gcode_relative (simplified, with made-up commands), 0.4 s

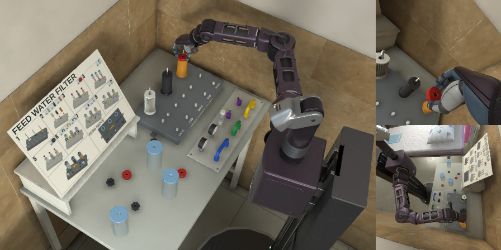R 522 -484 224, 0 0 -100, 97 -26 0, 28, tips 13 16 105, 20 57 105, 5 57 105, -9 36 47, -18 35 43. Base. Camera 164 738 1475, 14 -58 -80, -94 -33 7

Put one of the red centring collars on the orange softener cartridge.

G91 G1 X17.4 Y-71.6 Z-19.0 A0.2 B0.2 C-5.6 S13.0
